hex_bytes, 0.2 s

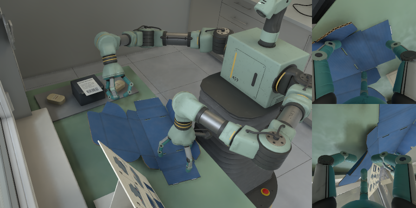R -125 745 946, 26 81 -53, 77 -51 -39, 37, tips 0 -27 133, 23 13 132, -23 13 132. L 117 803 692, 2 100 -4, 39 -4 -92, 118, tips 0 65 147, 58 -34 146, -59 -34 146. Base. Camera 839, 2 63 78, 100 -4 0

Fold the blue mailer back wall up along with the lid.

800800800800800800BD38008008008008008008008008008209E27FC7D17EC80031A80080080080080080080C7FF7FD800800800
